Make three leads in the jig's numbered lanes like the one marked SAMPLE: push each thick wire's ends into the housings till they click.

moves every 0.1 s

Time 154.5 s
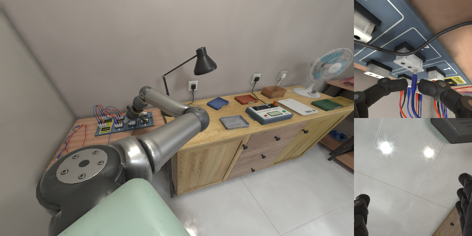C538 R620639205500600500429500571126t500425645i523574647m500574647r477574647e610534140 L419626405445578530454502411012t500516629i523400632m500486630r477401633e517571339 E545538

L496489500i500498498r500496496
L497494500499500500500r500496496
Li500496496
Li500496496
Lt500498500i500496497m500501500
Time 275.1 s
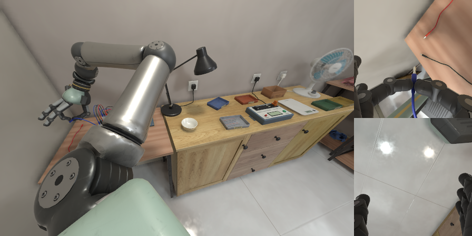C538 R620639205500600500429500571126t500425645i523574647m500574647r477574647e610534140 L385581353456580459549560563001t500511629i523420644m500492631r477423645e485521350 E545538

L534487523490541485500
L532492521489543486500
L529496518488544488500e530509489
L525499515487544490500e529511489
L523503512487545492500e527515489
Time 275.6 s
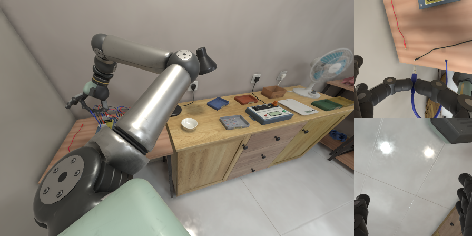C538 R620640205500600500429500571126t500425645i523574647m500574647r477574647e610534140 L402579364449583479586550489001t500511629i523422645m500492631r477423645e503526344 E545538

L521506510486546493500e526518490
L520508509485546496500e525522490
L520511509485545498500e526522488
L524514509485545500500
L528516510485544502500
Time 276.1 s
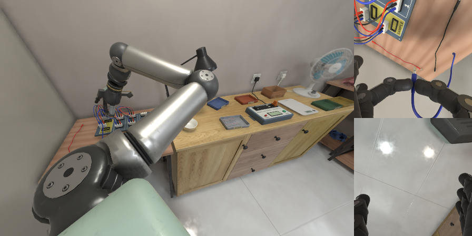C538 R620639205500600500429500571126t500425645i523574647m500574647r477574647e610534140 L414585370444583502545532416001t500511629i523422645m500492631r477423645e518538338 E545538

L534520511485542504500
L540524513486539505500
L545527514488533506500
L547530514490527506500
L548532516491521505500t500486490i500501501m500523483e523526465
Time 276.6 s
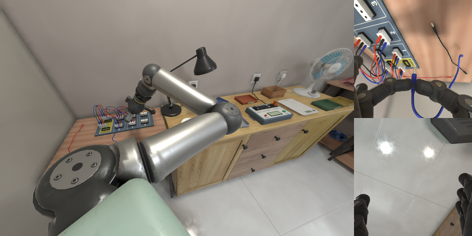C538 R620640205500600500429500571126t500425645i523574647m500574647r477574647e610534140 L438599377442580519482510402001t500511629i523422645m500492631r477423645e534556321 E545538

L548532520493518504500t500489493i500503501m500518488r500502501e516530469
L541532528494516504500t500493495i500504502m500513492r500503501e506533484
L530532537495514504500t500492495i500502501m500514491r500501501
L507526547497509502500t500490493i500499500m500516489r500499500
L486520552499504501500t500489492m500518487
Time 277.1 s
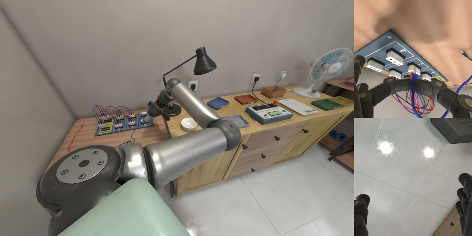C538 R619639205500600500429500571126t500425645i523574647m500574647r477574647e610534140 L453615397442578525459499409001t500511629i523424646m500492632r477423646e535570317 E545538

L473515546500502500500t500487491m500521485
L469512535500501499500t500486490m500523483
L471508520t500484488m500525480
L476506509
L487503503t500486489m500523482
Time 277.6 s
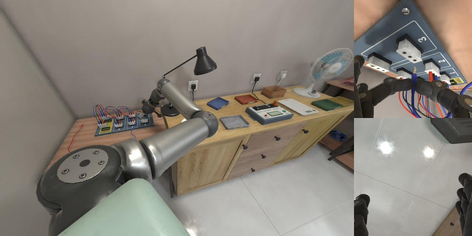C538 R620639205500600500429500571126t500425645i523574647m500574647r477574647e610534140 L440621410443578525458499409001t500511629i523423646m500492632r477423646e523572332 E545538

Lt500489492i500502500m500518487r500501500
Lt500492495m500512492r500502500
Li500501500r500501500
Li500499500r500499500
Li500498500
L498500500
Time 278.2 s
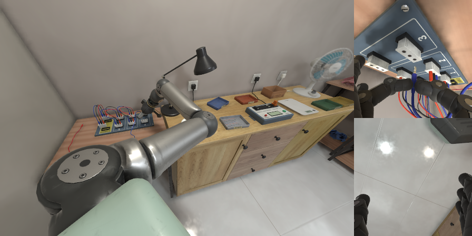C538 R620639205500600500429500571126t500425645i523574647m500574647r477574647e610534140 L440621410443578525458499409001t500511629i523423646m500492632r477423646e523572333 E545538

hold
L498500500
hold
hold
hold
L499503500502500499500
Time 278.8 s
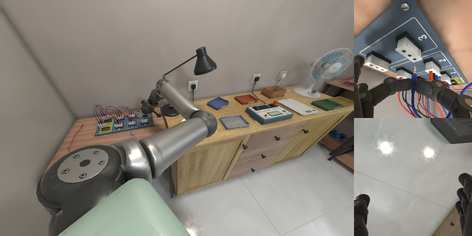C538 R620639205500600500429500571126t500425645i523574647m500574647r477574647e610534140 L440622411443578525458499409001t500511629i523423646m500492632r477423646e523572333 E545538

L498506500503500498500e502501497
L498509499503500498500e502502497
L499509499
L499508500
L499507500
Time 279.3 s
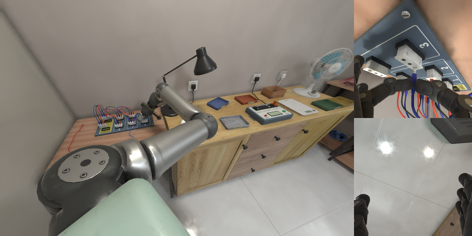C538 R620640205500600500429500571126t500425645i523574647m500574647r477574647e610534140 L439626411444578528458503409001t500511629i523423646m500492632r477423646e523574332 E545538

L499507499
L499507499t500491494i500499499m500515490r500499499
L499505500t500489493m500517488
Lt500488492m500520486
Lt500486491m500522484
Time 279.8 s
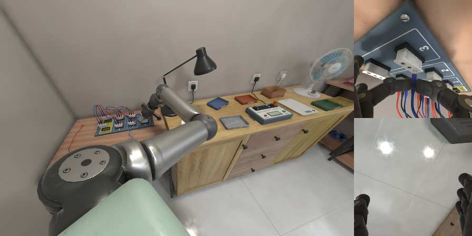C538 R620640205500600500429500571126t500425645i523574647m500574647r477574647e610534140 L439627411444578529458504409001t500511629i523422645m500492631r477422645e523575332 E545538

Lt500485489m500524481
Lt500488492m500520486
L499502500t500496498m500507496
L499500500t500501500m500500501
Lm500499500
Lt500501500
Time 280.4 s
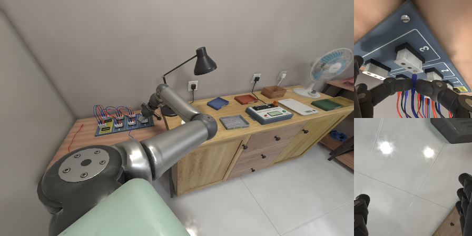C538 R620640205500600500429500571126t500425645i523574647m500574647r477574647e610534140 L439627411444578528458503409002t500512629i523422645m500492632r477422645e523575332 E545538

Lt500502500m500498500
Lt500504500m500496500
L499499499t500505500i500492496m500494500r500492496
Lt500503500i500484491m500495499r500484491
Lt500501500i500484490m500497499r500483490
L499499500i500485490r500485490
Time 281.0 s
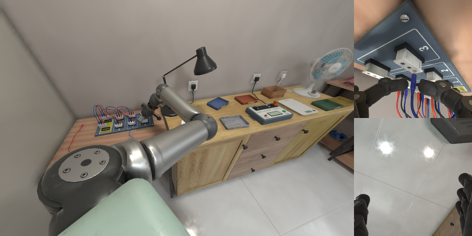C538 R620639205500600500429500571126t500425645i523574647m500574647r477574647e610534140 L439627411444578528458503409012t500516629i523409638m500486631r477409638e523575332 E545538

L498496500i500490493r500490493
L496494501499500501500i500493495r500493495
L496493501498500502500i500497497
L496494501498500501500
L498496501i500498498r500498498
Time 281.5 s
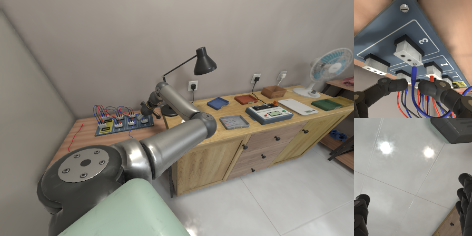C538 R620640205500600500429500571126t500425645i523574647m500574647r477574647e610534140 L438624411443578527458501409013t500516629i523400632m500486631r477399631e522574333 E545538

Li500498498
hold
Lt500498500i500497497m500502500r500498498
Lt500495500m500505500
hold
Lt500496500m500505500
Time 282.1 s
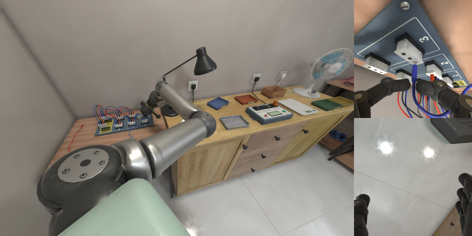C538 R620640205500600500429500571126t500425645i523574647m500574647r477574647e610534140 L438624411443578527458501409006t500513629i523401633m500489631r477400631e522573333 E545538

Lt500496500m500505500
Lm500505500
L499500499t500501500m500505500
L499502499t500497498i500497497m500506496r500499499
L500504499i500498498m500506496
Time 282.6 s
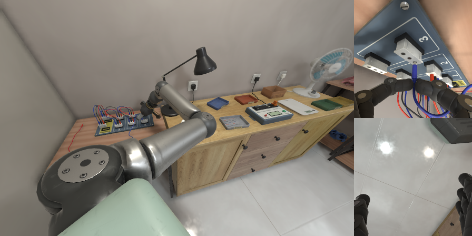C538 R620640205500600500429500571126t500425645i523574647m500574647r477574647e610534140 L438624411443578527458501409001t500511629i523402633m500493631r477400632e522573333 E545538

L500506499i500499499r500501500
L500508500t500496498m500506497
L499510500499500500500t500495498i500499499m500507496
L499512500i500499499m500508496r500498499
L498512501
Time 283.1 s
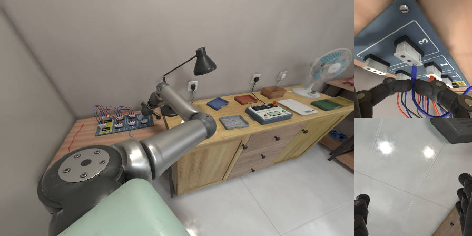C538 R620640205500600501429500571126t500425645i523574647m500574647r477574647e610534141 L438625412442577527458501409001t500511628i523405635m500492630r477404635e522575334 E545538

L497513501t500494498i500499499m500510496r500498498
hold
L499509500r500502502
Lm500511495r500504503
hold
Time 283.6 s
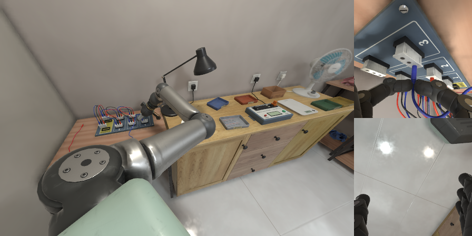C538 R620640205500600500429500571126t500425645i523574647m500574647r477574647e610534141 L438626412442577527458500409001t500511628i523406637m500492630r477404635e521575334 E545538

Lt500493497i500498498m500512494r500502501
L499510500t500492496m500513493r500502501
L499511500i500498498m500514493r500503502
hold
Lt500491496i500497497m500515492r500504502
Lt500490495m500516491r500503502
hold
L499510500m500517491r500502501
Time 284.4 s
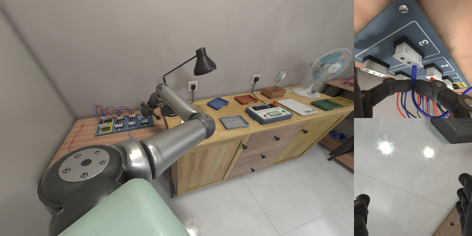C538 R620640205500600500429500571126t500425645i523574647m500574647r477574647e610534141 L438626412442577527458501409001t500511628i523410639m500492630r477412640e521575334 E545538

L499507500t500493497m500513494r500498498
L499504500t500498499i500489491m500504498r500490493
L499503500t500505501i500490492m500494501r500485490
Lt500507501i500491493m500491501r500488491
Lt500507501m500490501
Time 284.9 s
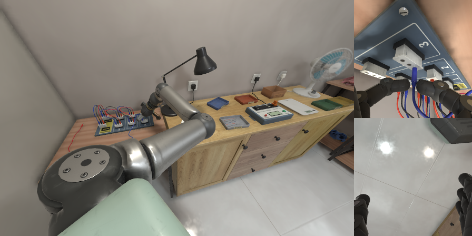C538 R620639205500600500429500571126t500425645i523574647m500574647r477574647e610534140 L438627411443578526458500409011t500515629i523404635m500487630r477399630e522575333 E545538

Lt500504501m500495501
Li500496497m500499500
L501499498i500496497
L510496494i500496496
L520489489501498499500i500497497
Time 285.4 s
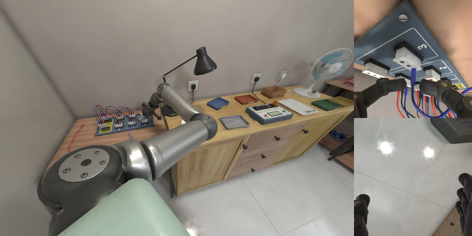C538 R620639205500600500429500571126t500425645i523574647m500574647r477574647e610534140 L440626410443578526458500409016t500518629i523400632m500484631r477397629e523575332 E545538

L521477487505488496500i500496497e514476491
L515467486509476492500e509463497
L506464487513466490500i500497497
L498465490515460489500
L495467492515457490500e486447514
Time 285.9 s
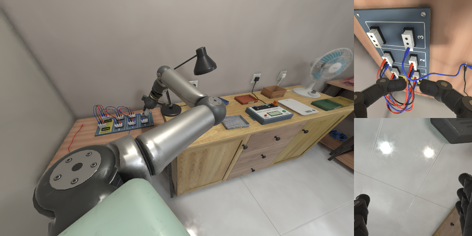C538 R620639205500600500429500571126t500425645i523574647m500574647r477574647e610534140 L447609403444582514506521402016t500518629i523398629m500484631r477397629e526557332 E545538

L494468492515455492500e483443512
L494469491515454495500e480448510
L493471490515453497500
L492474488515453498500
L491477485514453500500
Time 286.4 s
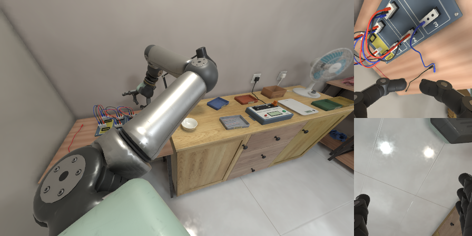C538 R620640205500600500429500571126t500425645i523574647m500574647r477574647e610534140 L443592397450586490581542460016t500518629i523397629m500484631r477397629e515530337 E545538

L489481481513453503500
L488485478512453505500e477468501
L487493475511453507500e478472500
L486501475510454509500e480479501
L486510476510454511500e480486504
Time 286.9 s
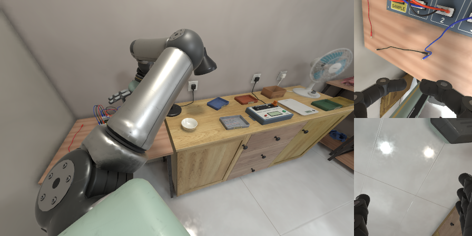C538 R620640205500600500429500571126t500425645i523574647m500574647r477574647e610534140 L437588384458585468573553544016t500518629i523397629m500484631r477397629e503514338 E545538

L488517479509454513500e479490506
L490522482508455515500
L491525486507456517500
L493528488506455519500
L494528491506457520500
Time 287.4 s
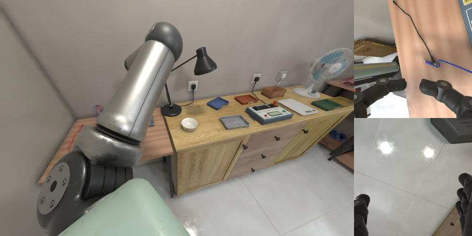C538 R620639205500600500429500571126t500425645i523574647m500574647r477574647e610534140 L433601375468579448496554584016t500518629i523397629m500484631r477397629e490511343 E545538

L494529492505458522500
L495530492503458524500
L495532492502459526500
L495532493501461526500
L495531493501466525500
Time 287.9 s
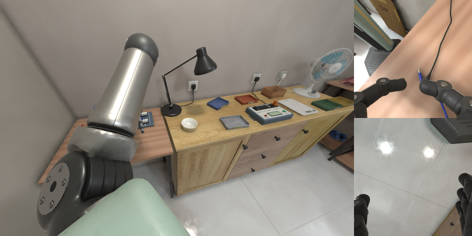C538 R620639205500600500429500571126t500425645i523574647m500574647r477574647e610534140 L431618371480569431419529552016t500518629i523397629m500484631r477397629e472517351 E545538

L496529493500473521500
L498526495500484513500
L498521497500493505500
L499512498
hold
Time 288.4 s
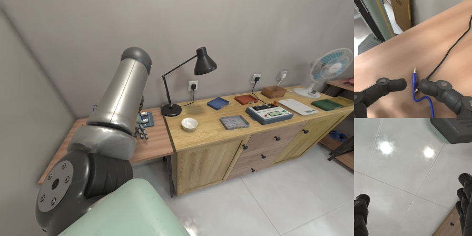C538 R620639205500600500429500571126t500425645i523574647m500574647r477574647e610534140 L430629369484566427407514533016t500518629i523397629m500484631r477397629e465526356 E545538

hold
hold
hold
hold
L497504491
L494510481500501500500
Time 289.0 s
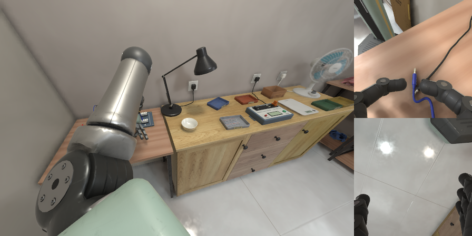C538 R620639205500600500429500571126t500425645i523574647m500574647r477574647e610534140 L429629368484566427407514534016t500518629i523397629m500484631r477397629e466525356 E545538

L492514476
L493515477500502500500
L495516484
L498515492
L500510501
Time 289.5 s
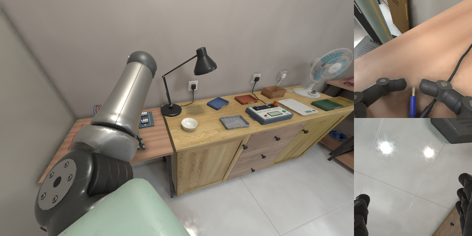C538 R620639205500600500429500571126t500425645i523574647m500574647r477574647e610534140 L426637359482566427408514536016t500518629i523397629m500484631r477397629e469529357 E545538

L502504508
L504503511
L505503513
L505503512
L504503510
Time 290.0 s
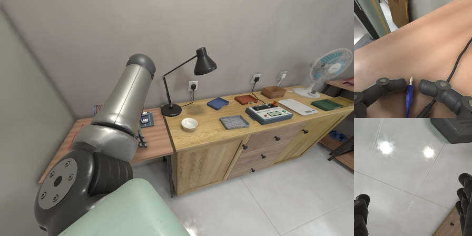C538 R620640205500600500429500571126t500425645i523574647m500574647r477574647e610534140 L428638364482566427407513535015t500517628i523397629m500484631r477397629e467531358 E545538

L502503507
hold
hold
hold
hold
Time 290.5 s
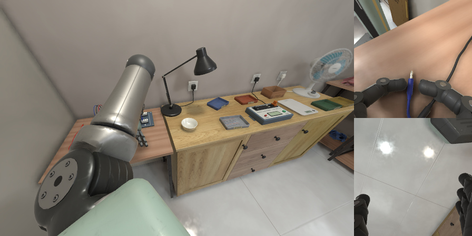C538 R620640205500600500429500571126t500425645i523574647m500574647r477574647e610534140 L429638365482566427407513535015t500516628i523397629m500484631r477397629e467531358 E545538

L502503502t500502501
L503503503t500500501m500502500
L503504503t500496501m500505500
Lm500505500
Lm500505500
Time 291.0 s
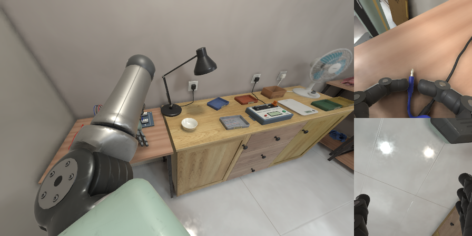C538 R620640205500600500429500571126t500425645i523574647m500574647r477574647e611534140 L429638366482566427407513535010t500515629i523397629m500488631r477397629e467531358 E545538

Lt500496500m500505500
Lm500505500
Lt500496500m500505500
Lm500500499
L502502500t500501500m500501499
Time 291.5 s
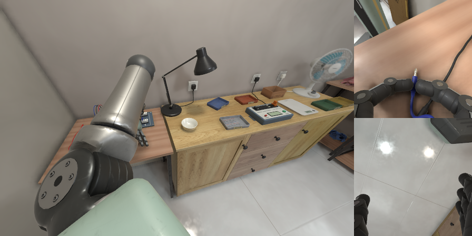C538 R620640205500600500429500571126t500425645i523574647m500574647r477574647e611534140 L429638366482566427407513535002t500512629i523397629m500493631r477397629e467531358 E545538

L502495499t500495497i500503502m500510494r500503503
L501487499t500490493i500506505m500519487r500506505
L500481499t500485490i500506505m500524482r500506505
L499480499500500500500t500488492i500506505m500520486r500506505
L499486499t500491495i500506505m500514491r500506505
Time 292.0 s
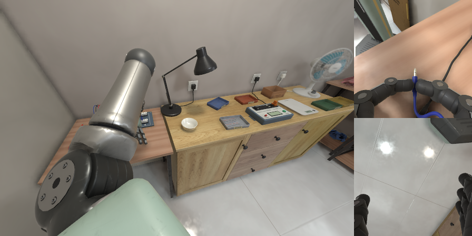C538 R620639205500600500429500571126t500425645i523574647m500574647r477574647e610534140 L430632366482566427408514536001t500513629i523404634m500494631r477403634e468526356 E545538

Lt500493495i500507505m500511492r500507505
Li500507504r500507505
Li500507504m500511493r500505504
L500498500500501499500i500507504r500506503
L501489502500507495500i500507504r500502501
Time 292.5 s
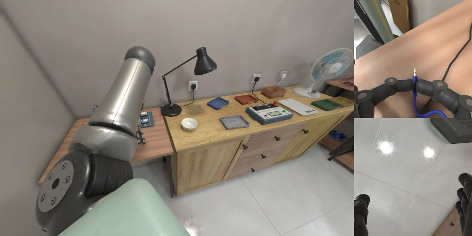C538 R620639205500600500429500571126t500425645i523574647m500574647r477574647e610534140 L430630366482566427408514536001t500513629i523414641m500494631r477412641e468525355 E545538

L503478504500514489500i500507504r500499499
L505467507500522484500t500492495i500506503m500512492
L506460509500528480500
L507460511499533478500t500490494m500515491r500495497
L507463513497538476500t500489493m500517489
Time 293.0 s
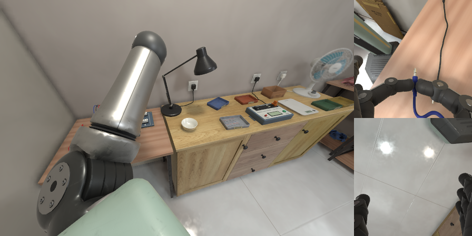C538 R620639205500600500429500571126t500425645i523574647m500574647r477574647e610534140 L432613371473573437441539570001t500513629i523421645m500494631r477415643e480515348 E545538

L508469514495541477500t500487491m500519486
L508474515494542478500t500485490m500522483
L509477515493543479500t500484489m500524481
L508480515492544481500t500483488m500525480
L508482515491545483500i500501500
